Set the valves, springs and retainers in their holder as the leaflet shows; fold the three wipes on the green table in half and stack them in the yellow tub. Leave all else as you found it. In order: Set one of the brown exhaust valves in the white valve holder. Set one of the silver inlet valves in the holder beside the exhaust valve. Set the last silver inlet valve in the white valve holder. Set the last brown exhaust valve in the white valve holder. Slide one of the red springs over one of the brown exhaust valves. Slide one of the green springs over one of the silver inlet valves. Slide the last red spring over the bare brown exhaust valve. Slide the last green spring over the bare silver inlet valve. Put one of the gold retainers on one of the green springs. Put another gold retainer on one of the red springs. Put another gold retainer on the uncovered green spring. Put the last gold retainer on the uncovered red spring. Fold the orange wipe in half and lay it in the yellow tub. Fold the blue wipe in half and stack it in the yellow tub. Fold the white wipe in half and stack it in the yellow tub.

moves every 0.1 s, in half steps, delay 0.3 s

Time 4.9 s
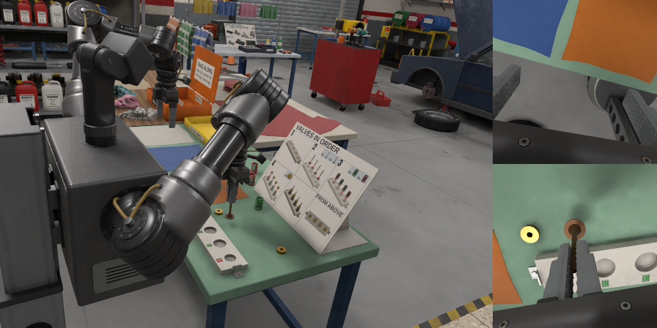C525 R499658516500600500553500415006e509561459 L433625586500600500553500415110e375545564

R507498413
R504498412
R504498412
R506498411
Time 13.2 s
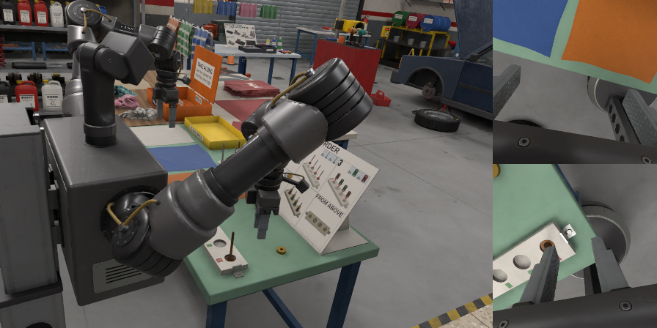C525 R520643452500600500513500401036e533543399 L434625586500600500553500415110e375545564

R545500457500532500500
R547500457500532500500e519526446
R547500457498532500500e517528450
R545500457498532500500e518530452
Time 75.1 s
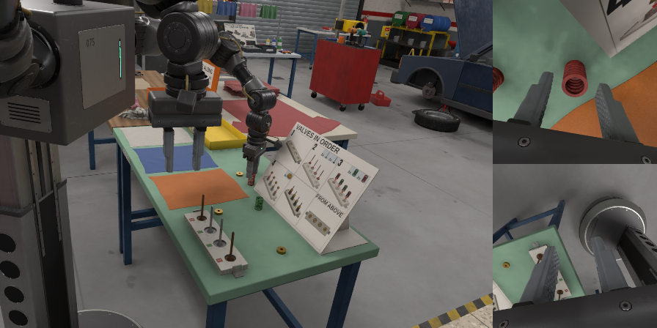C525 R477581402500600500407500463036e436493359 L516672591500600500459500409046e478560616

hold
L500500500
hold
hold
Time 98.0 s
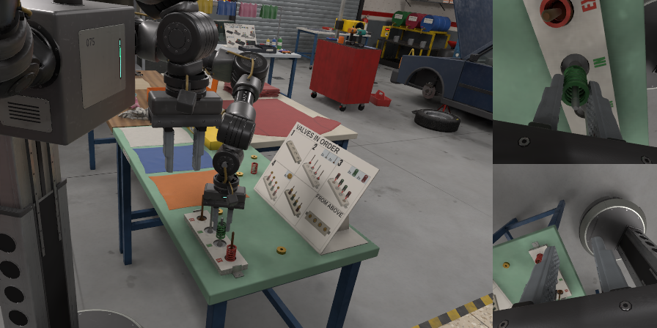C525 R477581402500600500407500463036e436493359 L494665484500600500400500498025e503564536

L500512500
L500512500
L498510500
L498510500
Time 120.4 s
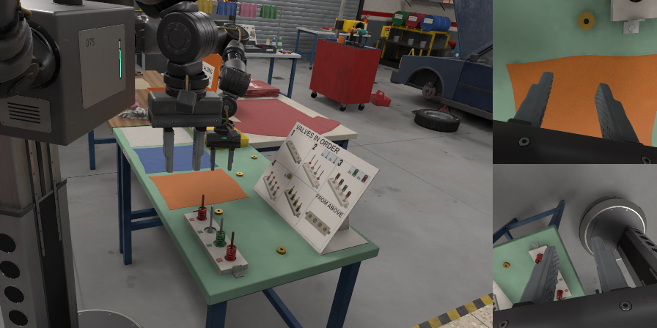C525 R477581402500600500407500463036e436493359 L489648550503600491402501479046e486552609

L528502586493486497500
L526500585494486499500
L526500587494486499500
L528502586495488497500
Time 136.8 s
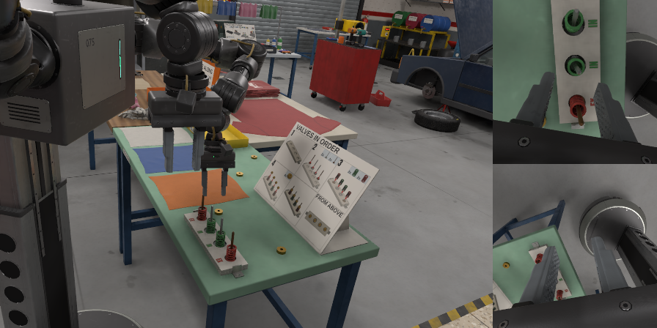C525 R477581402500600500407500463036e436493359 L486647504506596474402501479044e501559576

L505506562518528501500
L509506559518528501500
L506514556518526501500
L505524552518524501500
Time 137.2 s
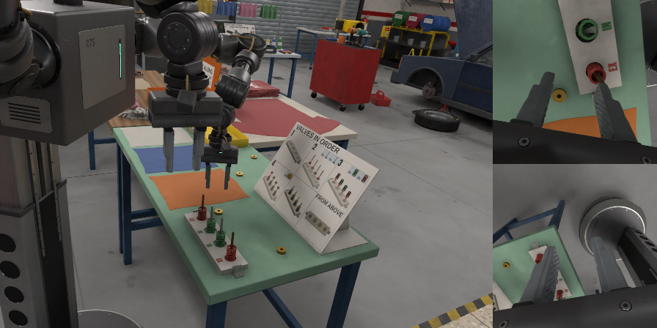C525 R477581403500600500407500463036e436493359 L487648516502599485400502498044e501555580

L503546540512520500500
L502564524504516499500
L501574516500512500500
L500570512500510500500e492546501
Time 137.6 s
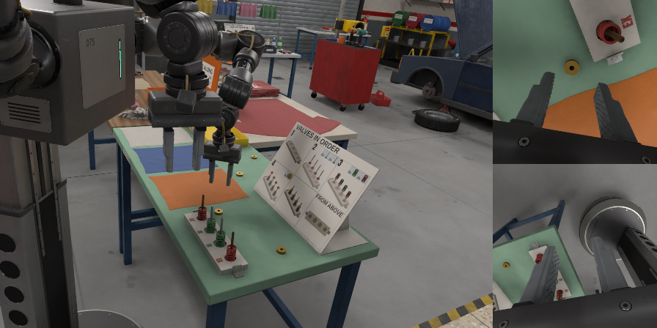C525 R477581402500600500407500463036e436493359 L489651528500600498401500517044e500554582

L499556506500508500500
L500538502500506500500
L500518500
hold
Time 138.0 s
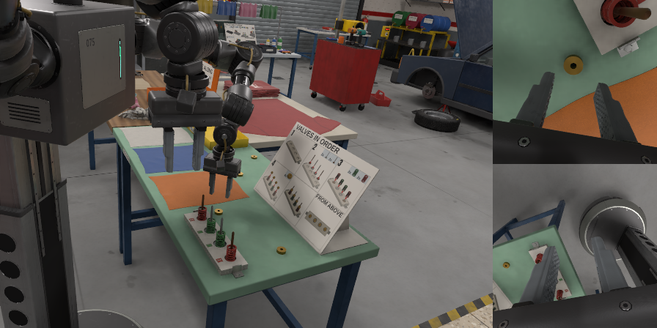C525 R477581403500600500407500463036e436493359 L489665532500600500404500527044e498564583

hold
hold
hold
L500506500
L500512500
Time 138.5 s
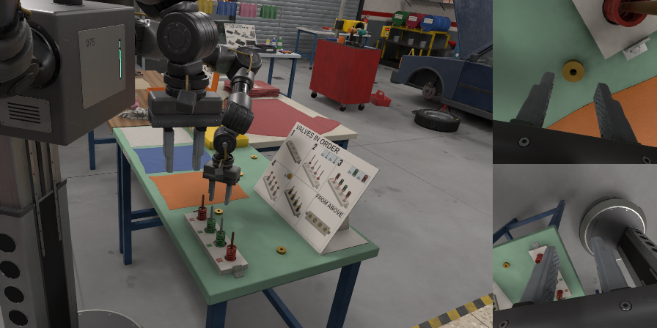C525 R477581402500600500407500463036e436493359 L489670532500600500404500529044e498567583

L500520500
L502524500
L502526500
L500526502
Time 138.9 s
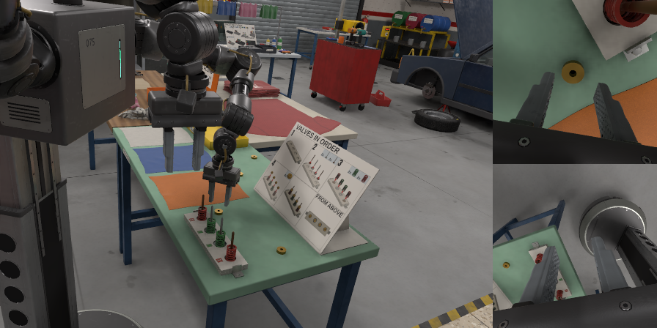C525 R477581402500600500407500463036e436493359 L489672532499600500404499529044e497568583

L500524502
L500522500
L500516498
L500510500
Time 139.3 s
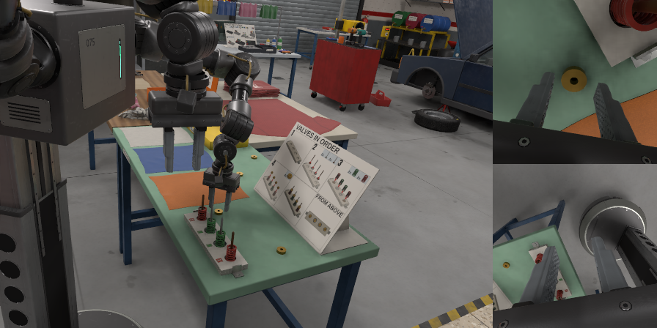C525 R477581402500600500407500463036e436493359 L490677532499600500404499529044e497572582

hold
hold
L500500500
hold
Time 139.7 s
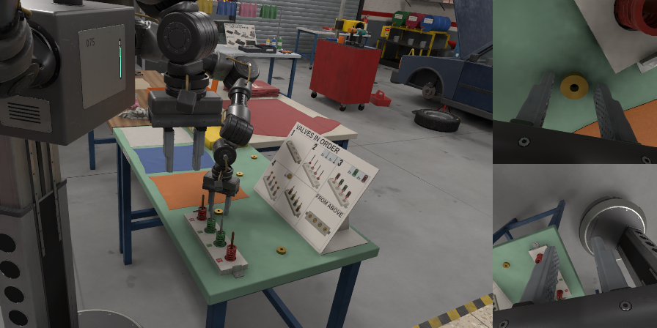C525 R477581402500600500407500463036e436493359 L490680532500600500404500529044e496574582

hold
L500500498500500500460
L500500500500500500460
L500500500500500500460
L500500500500500500461
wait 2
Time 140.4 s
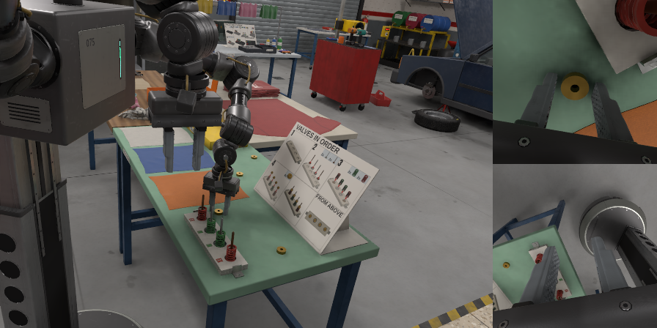C525 R477581402500600500407500463036e436493359 L490680532500600500404500529031e496574582

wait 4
L498478500
L498454500
L500430500e511448506
L502416498e513436506
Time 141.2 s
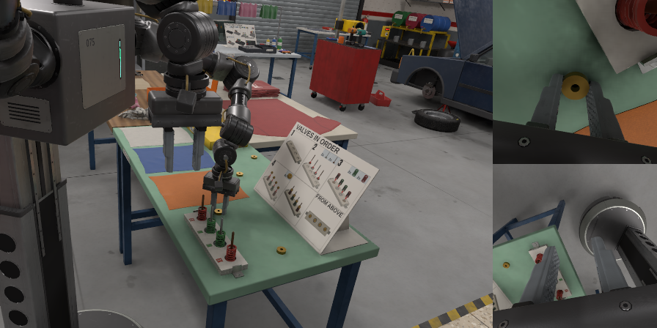C525 R477581402500600500407500463036e436493359 L490680532500600500404500529027e496574582

L503410493e512434500
L503414483e514434487
L503426463
L508438442
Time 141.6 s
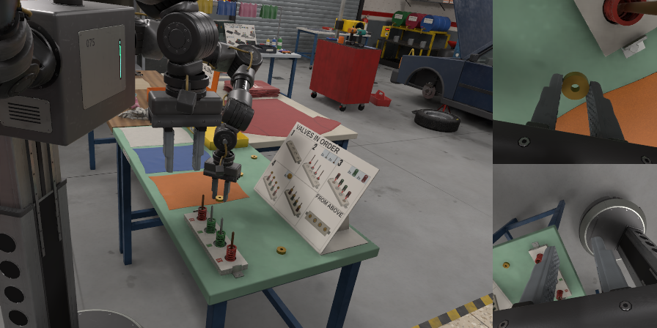C525 R477581402500600500407500463036e436493359 L490665532500600500404500529027e498565583

L509448427
L510454419
L511462413
L508472411
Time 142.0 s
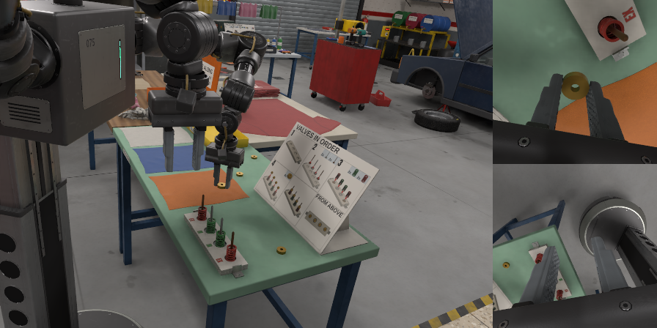C525 R477580403500600500407500463036e436493359 L491650523500600500404500529027e501553577

L506484411
L508492407e504492410
L506498411
L506498422
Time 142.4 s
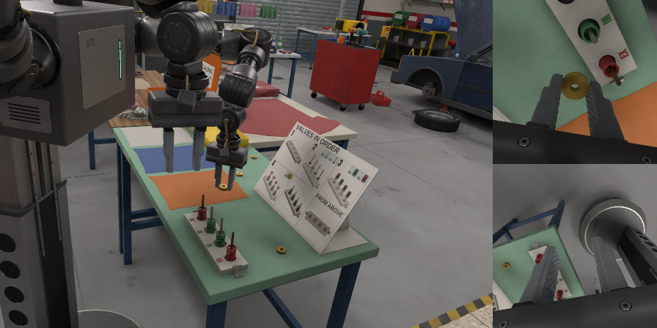C525 R477581402500600500407500463036e436493359 L493643505500600500404499529027e505548561

L501500441
L501500461
L501500482
hold
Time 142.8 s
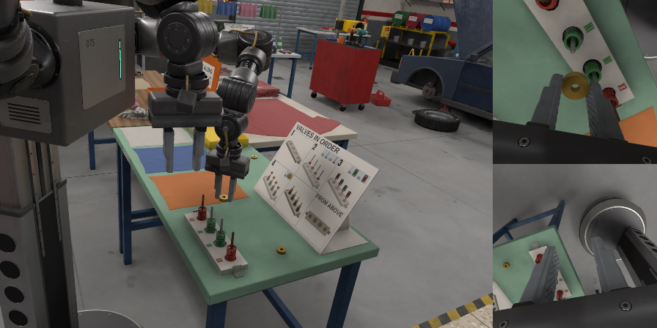C525 R477581402500600500407500463036e436493359 L494643488499600500404499529027e505548543

hold
hold
hold
L500502500
L502506500
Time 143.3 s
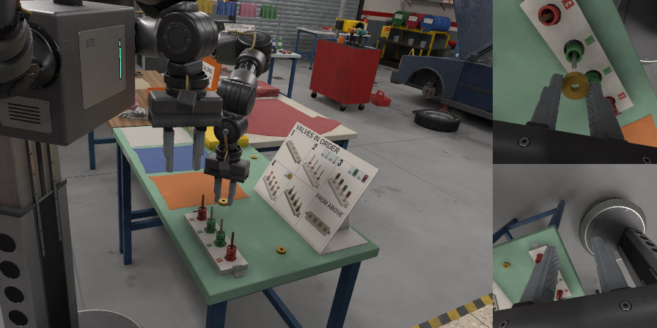C525 R477581402500600500407500463036e436493359 L494643484500600500404500529027e504548538

L502510502
L502512502
L500512502
L500512500
L500512500
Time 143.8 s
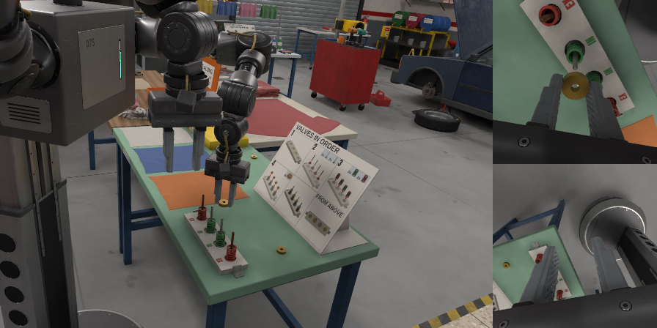C525 R477581402500600500407500463036e436493359 L495644484500600500404500529027e504549538

L500510500
L500510500
L500512500
L500512500
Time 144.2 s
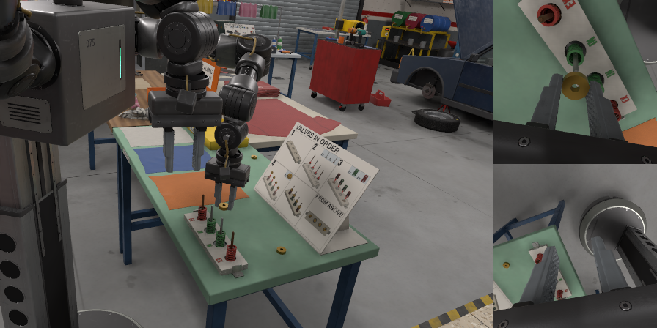C525 R477581402500600500407500463036e436493359 L495646484500600500404499529027e504551538

L498512500
L498512500
L500512500
L500510500
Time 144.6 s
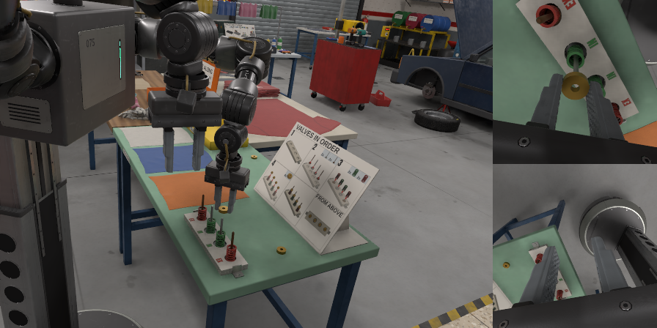C525 R477581402500600500407500463036e436493359 L495649484500600500404500529027e504553538

L500510500
L500512500
L500512500
L500510500
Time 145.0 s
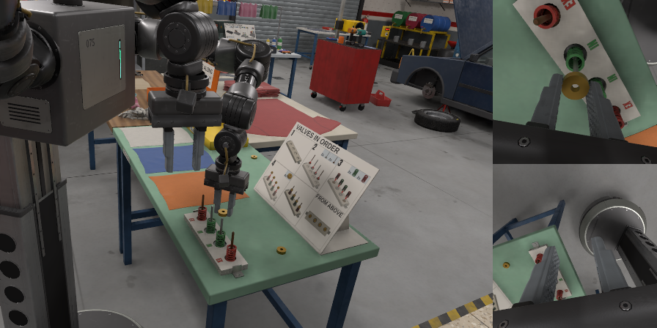C525 R477581402500600500407500463036e436493359 L495651484500600500404499529027e504555538

L500508500
L498506500
L498504500
L500504500
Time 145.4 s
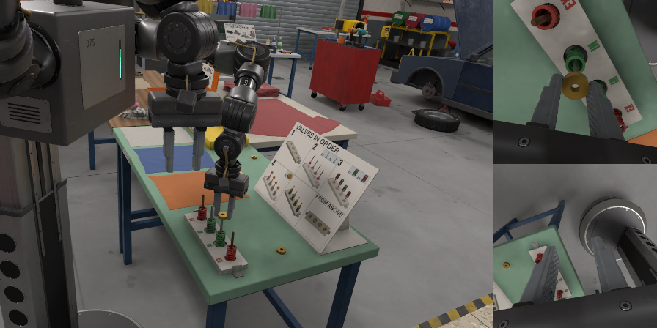C525 R477581402500600500407500463036e436493359 L495654484500600500404500529027e504557537

L500506500
L500506500
L500506500
L500506502
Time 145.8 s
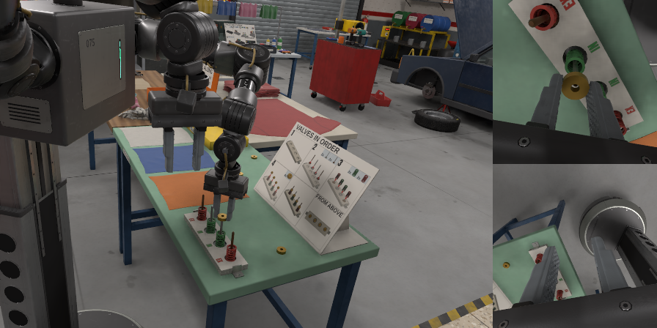C525 R477581402500600500407500463036e436493359 L495655484500600500404500529027e504558537

L500510502
L500512500
L498512500
L500512500
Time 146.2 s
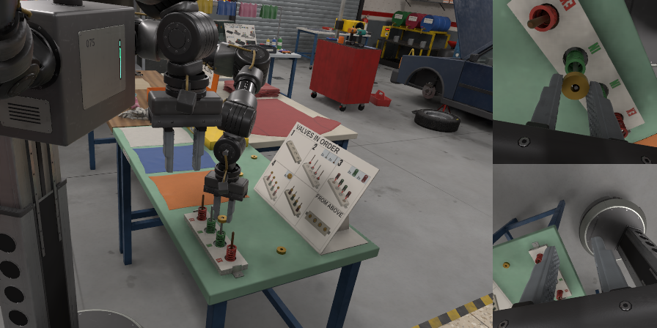C525 R477581402500600500407500463036e436493359 L495656484500600500404500529027e504559537

L500512500
L500510500
L500510500
L500512500
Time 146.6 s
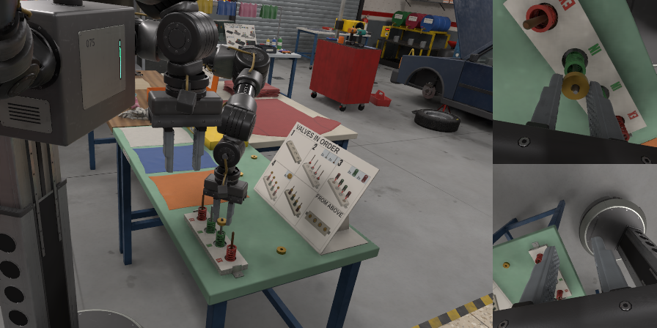C525 R477581402500600500407500463036e436493359 L495659484500600500404499529027e503561537

L498512500
L498512500e499500494
L500512500e499500494
L502510500e499502496
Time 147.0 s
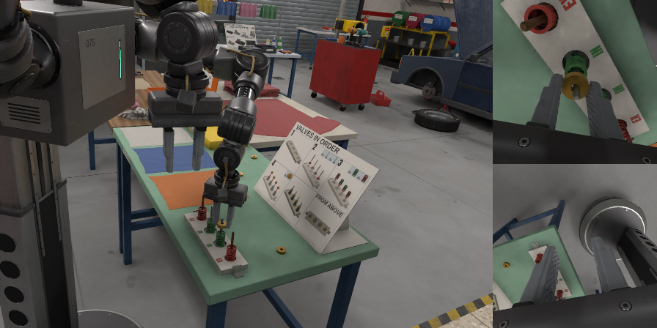C525 R477581402500600500407500463036e436493359 L495661484500600500404500529027e503563537

L500508500e498510502
L500506500e498510502
L500506502e498508502
L500506500e500502498
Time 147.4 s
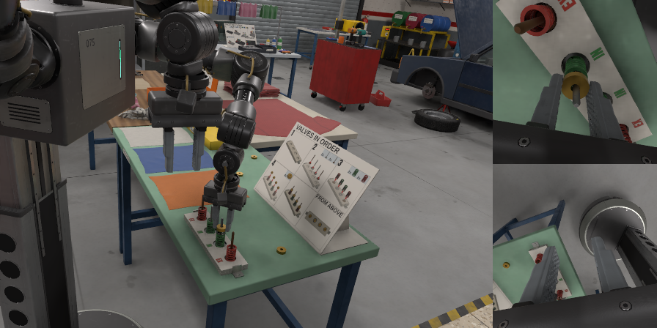C525 R477581402500600500407500463036e436493359 L495664484500600500404500529027e503563536

L500504500
L500504500
hold
L500502500
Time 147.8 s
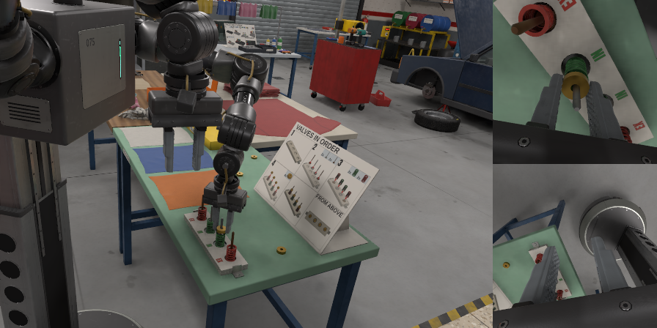C525 R477581402500600500407500463036e436493359 L495665484500600500404500529027e502565536

L500502500
hold
L500502500
L500502500
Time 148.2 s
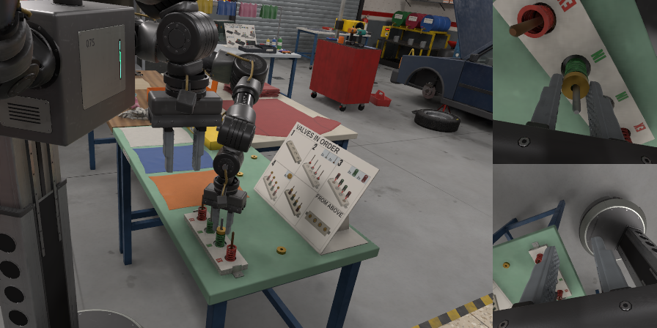C525 R477581402500600500407500463036e436493359 L495666484500600500404500529027e502565536

hold
L498502500
hold
L500502500
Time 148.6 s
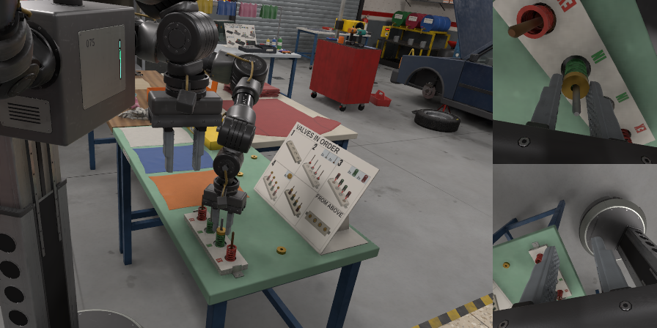C525 R477581402500600500407500463036e436493359 L495666484500600500404500529027e502565536

L500502500
L500504502
L500500500
hold
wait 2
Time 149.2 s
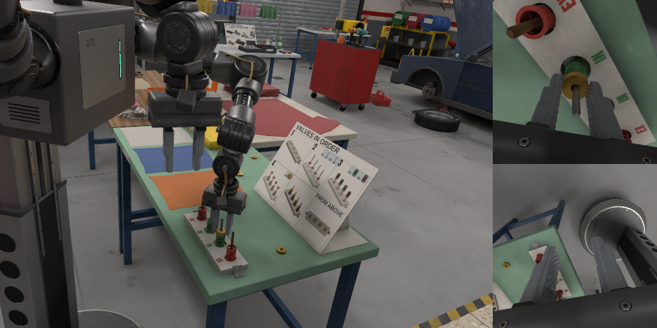C525 R477581402500600500407500463036e436493359 L495667484500600500404500529027e502566536

hold
hold
L500500502500500500517
hold
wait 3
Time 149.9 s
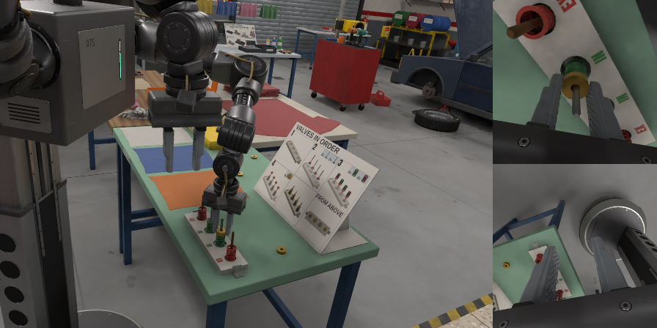C525 R477581402500600500407500463036e436493359 L495667484500600500404500529027e502566536

hold
L498478500
L500454500
L502430500
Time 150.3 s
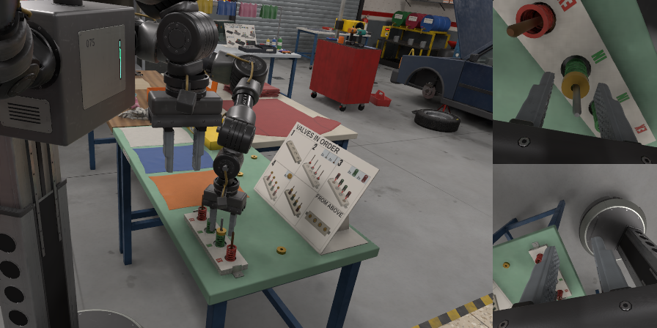C525 R477581402500600500407500463036e436493359 L495667484500600500404500529044e502566536

L504420499
L522430500500498500500
L543454502500494500500
L568482504500490500500
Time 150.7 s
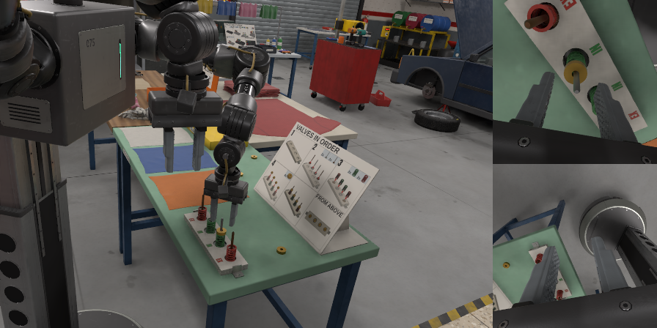C525 R477581402500600500407500463036e436493359 L495656484500600500404500529044e503560537

L584502505500486500500e500494502
L593512508500486500500e499500496
L594512505500486500500e499504484
L591516506500486500500e496508478
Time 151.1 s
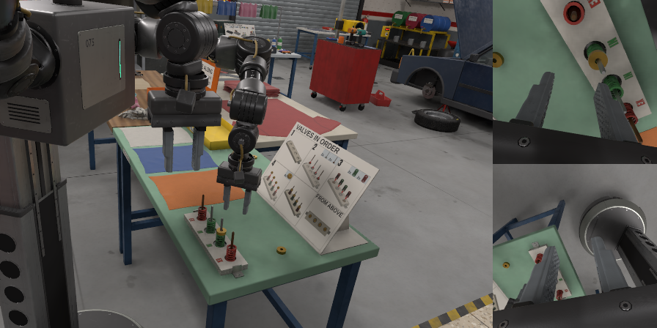C525 R477581402500600500407500463036e436493359 L505648485500600500403500524044e504553539

L586522505500486498500e495520472
L572540505500488498500e492534467
L558560508500492498500
L546568506500496498500
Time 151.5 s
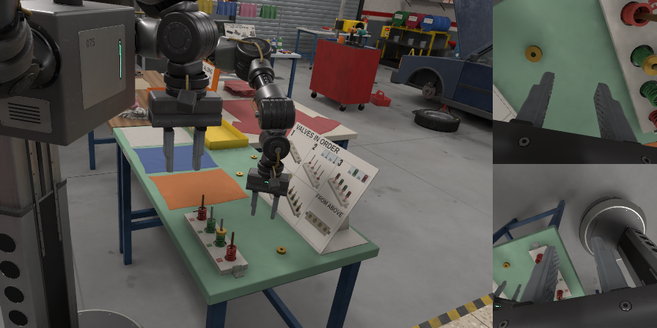C525 R477580402500600500407500463036e436493359 L525651486499600500401499514044e504553537

L536570506500496498500
L523556504
L514538501
L506520501
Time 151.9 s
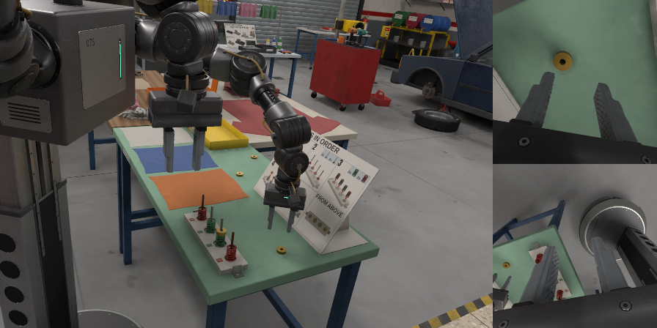C525 R477581402500600500407500463036e436493359 L536663487499600500400499509044e501562529

L502506502502498500500
L500500500
L500500498500500500500
hold
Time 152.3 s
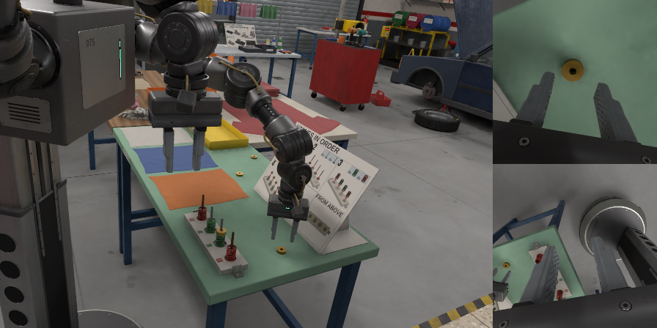C525 R477581402500600500407500463036e436493359 L539670488500600500400500508044e498570523

hold
L500504500
L500512500
L500520500
L500524500
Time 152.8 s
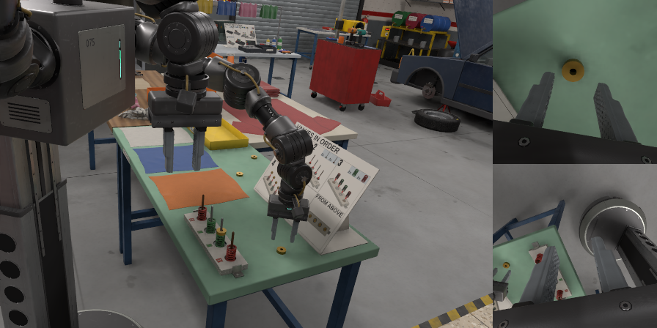C525 R477581402500600500407500463036e436493359 L539670488500600500400500507044e498570523

L500526502
L502524502
L502524500
L502522500
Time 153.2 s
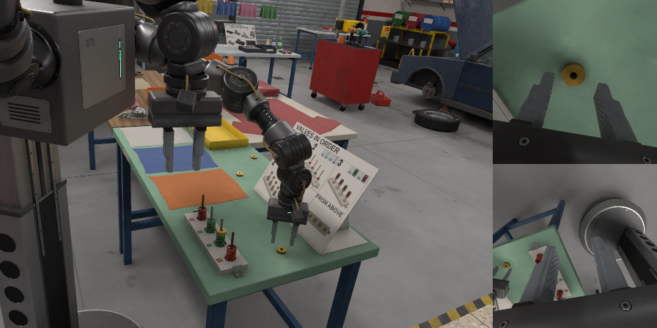C525 R477581402500600500407500463036e436493359 L539674488500600500400500507044e497573521

L500516498
L500510500
L500504500
hold
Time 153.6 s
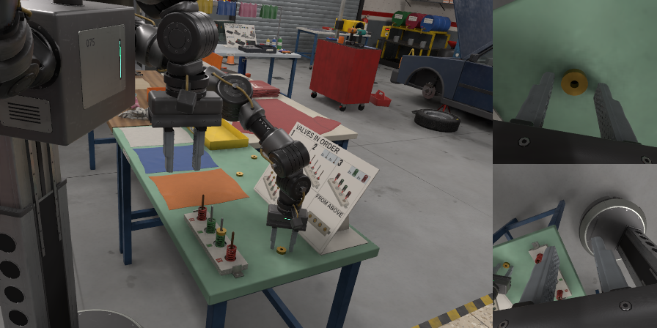C525 R477581402500600500407500463036e436493359 L540679487500600500400500507044e493578516

hold
hold
L500500500500500500460
L500500500500500500460
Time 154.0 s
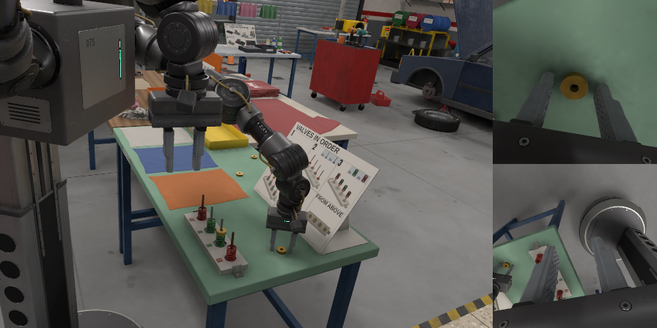C525 R477581402500600500407500463036e436493359 L540680488500600500400500507044e492580515

L500500500500500500460
L500500500500500500464
hold
hold
hold
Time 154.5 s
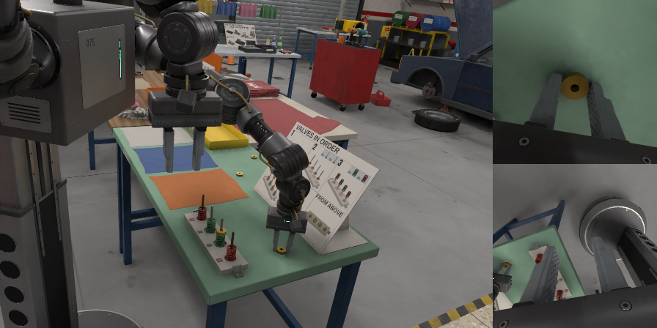C525 R477581402500600500407500463036e436493359 L540680488500600500400500507027e492580515

hold
L500480502
L498456500
L498428498
L489416496
L476416490
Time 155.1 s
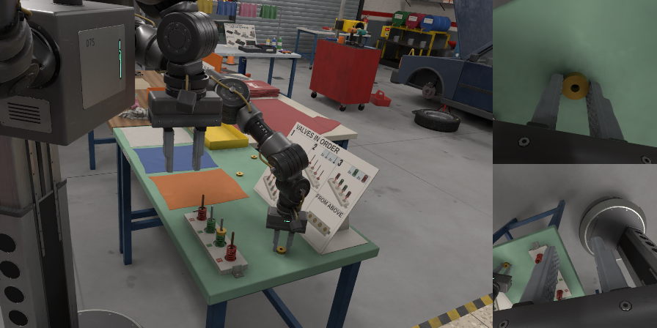C525 R477581402500600500407500463036e436493359 L539679488500600500400500507027e493579516

L460424483e523432536
L447432475e515442528
L440436470
L435438467
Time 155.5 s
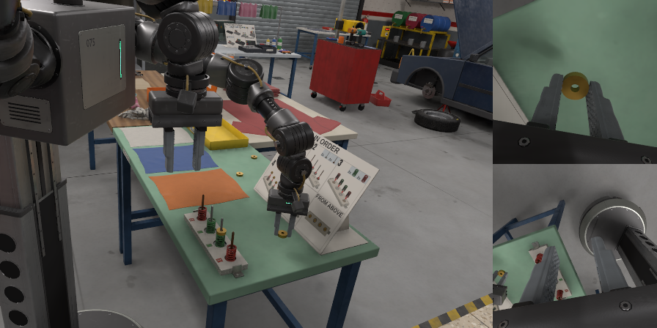C525 R477581402500600500407500463036e436493359 L537663487500600500400500507027e500565527

L433444467
L428456464e500466490
L426470463e498466478
L426484461e495476470
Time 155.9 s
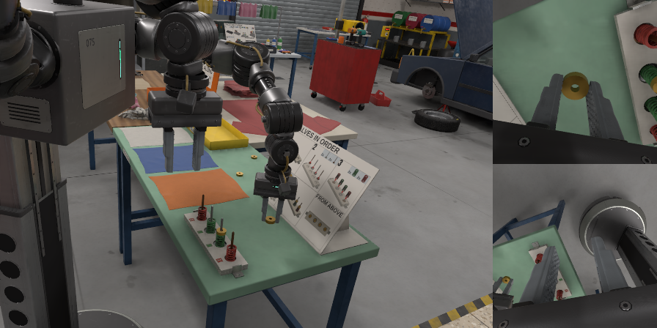C525 R477581402500600500407500463036e436493359 L526650481500600500400500507027e503555531

L433494465
L448496471
L464500482
L482500491
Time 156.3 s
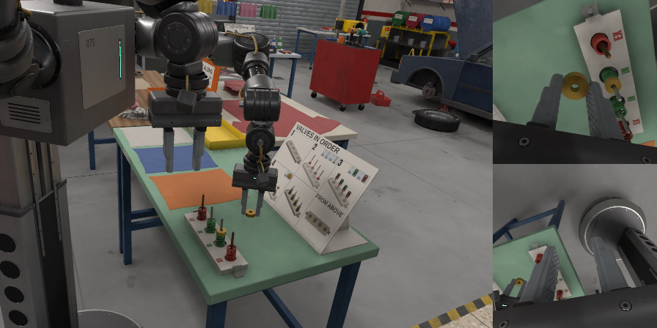C525 R477581402500600500407500463036e436493359 L511643473500600500400500507027e502549528

hold
hold
hold
L500502500
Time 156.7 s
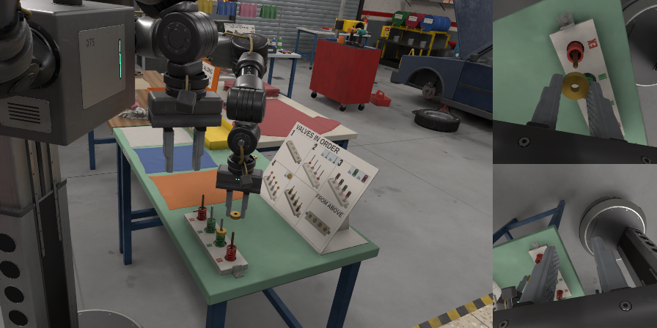C525 R477581402500600500407500463036e436493359 L503643469500600500400500507027e501549524

L500506500
L500510500
L500512500
L498512500
L498512500
